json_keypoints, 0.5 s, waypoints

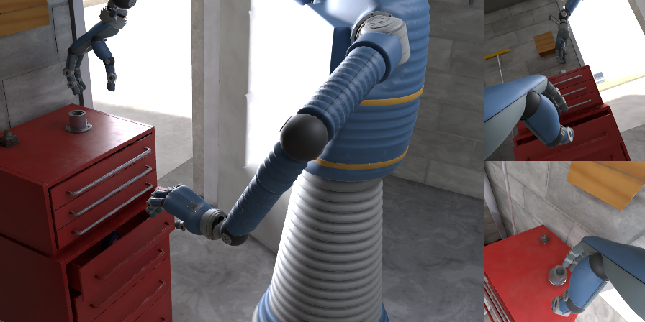R 865 -113 534, -9 23 -97, 95 -27 -15, 96, tips 26 14 198, 37 136 200, 7 136 200, -22 137 194. L 622 192 201, 36 -62 -70, -61 41 -68, 51, tips 26 -37 198, 37 -113 200, 7 -114 199, -22 -114 194. Camera 649 1715 1173, -14 -88 -46, -99 15 3
{"right": {"points": [875.5, -140.8, 649.9, 809.5, -97.8, 542.4, 919.5, -128.8, 524.8], "thumb": [26.5, 14.2, 198.1], "index": [36.8, 135.6, 199.6], "middle": [6.9, 135.9, 199.6], "ring": [-21.9, 137.0, 193.7]}, "left": {"points": [579.3, 265.9, 284.4, 600.7, 206.2, 176.6, 644.2, 177.4, 224.4], "thumb": [26.1, -36.7, 198.0], "index": [36.8, -113.3, 199.6], "middle": [7.0, -113.5, 199.4], "ring": [-21.8, -113.8, 193.6]}}

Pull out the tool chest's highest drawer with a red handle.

{"right": {"points": [929.1, -109.6, 628.6, 878.5, -80.2, 508.9, 978.7, -138.4, 508.4], "thumb": [26.5, 14.3, 198.1], "index": [36.8, 136.2, 199.6], "middle": [7.2, 136.6, 199.6], "ring": [-21.9, 136.8, 193.7]}, "left": {"points": [569.0, 210.2, 134.7, 636.7, 156.5, 44.3, 664.2, 134.6, 105.2], "thumb": [26.0, -36.8, 198.0], "index": [36.7, -113.6, 199.8], "middle": [7.0, -112.9, 199.6]}}
